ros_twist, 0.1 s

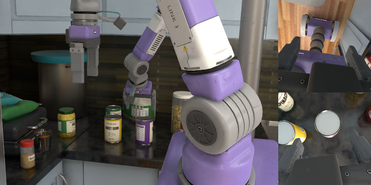R 314 -513 1088, 3 -57 -82, -100 -4 0, 94. L 363 -20 1291, 0 0 -100, 0 -100 0, 94. Camera 59 796 1438, 19 -96 -22, -98 -20 2

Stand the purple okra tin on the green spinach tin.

right_twist: {linear: {x: -0.012, y: -0.003, z: -0.055}, angular: {x: 0.02, y: -0.05, z: -0.12}}
right_gripper: {position: 0.094}
left_twist: {linear: {x: 0.000, y: 0.000, z: 0.000}, angular: {x: 0.00, y: 0.00, z: 0.00}}
left_gripper: {position: 0.094}
